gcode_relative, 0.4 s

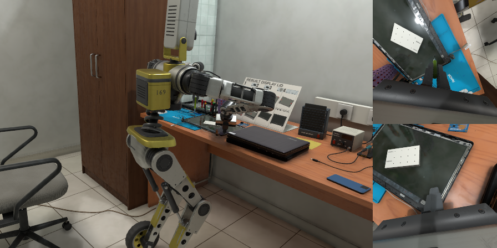R 406 46 772, 37 50 -78, 79 -61 -2, 0. L 342 276 896, 0 2 -100, -85 53 2, 10. Base. Camera -671 -1324 1320, 49 82 -29, 86 -50 4

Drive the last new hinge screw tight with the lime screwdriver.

T2 G91 G1 X-23.3 Y34.9 Z-3.0 A0.0 B-0.8 C45.1 S0.2
